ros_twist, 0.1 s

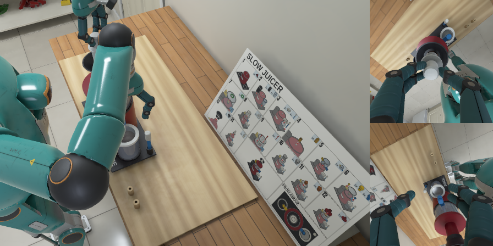R 350 -241 326, -2 1 -100, -94 35 2, 65, tips 0 -42 145, 12 41 147, -12 41 147. L 355 -7 410, 2 1 -100, -70 -71 -3, 21, tips 0 21 145, 12 -17 146, -12 -17 146. Base. Camera 217 -823 1007, 28 56 -78, 89 -45 0

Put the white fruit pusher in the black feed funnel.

right_twist: {linear: {x: 0.000, y: 0.000, z: 0.000}, angular: {x: 0.00, y: 0.00, z: 0.00}}
right_gripper: {position: 0.066}
right_thumb: {thumb_x: 0.000, thumb_y: 0.000, thumb_z: 0.000}
right_index: {index_x: 0.000, index_y: 0.000, index_z: 0.000}
right_middle: {middle_x: 0.000, middle_y: 0.000, middle_z: 0.000}
left_twist: {linear: {x: -0.006, y: 0.002, z: -0.022}, angular: {x: -0.04, y: 0.02, z: 0.00}}
left_gripper: {position: 0.006}
left_thumb: {thumb_x: 0.000, thumb_y: 0.000, thumb_z: 0.000}
left_index: {index_x: 0.000, index_y: 0.000, index_z: 0.000}
left_middle: {middle_x: 0.000, middle_y: 0.000, middle_z: 0.000}
cmd_vel: {linear: {x: 0.000, y: 0.000}, angular: {z: 0.00}}
